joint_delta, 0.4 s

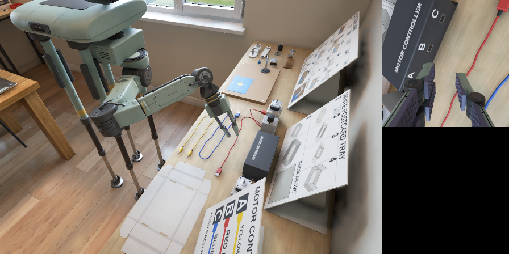R joints 73 95 -75 127 72 -83 123, 729 -79 101, 56 -8 -82, -77 -40 -49, 26. Torso joints 579. Base. Camera 907 -707 750, -36 62 -69, 89 46 -5

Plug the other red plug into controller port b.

R486529486357629432476500 B500500500
